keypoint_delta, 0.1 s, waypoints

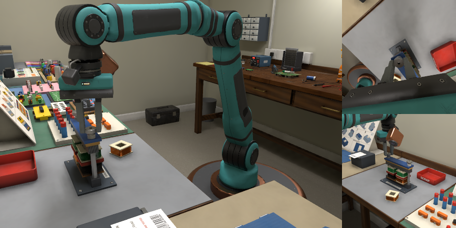R -185 231 611, 0 100 0, -98 0 -18, 25. Base. Camera 390, 0 31 95, 100 -1 0

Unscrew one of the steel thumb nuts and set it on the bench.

R500500500469499522532500477 B500500500
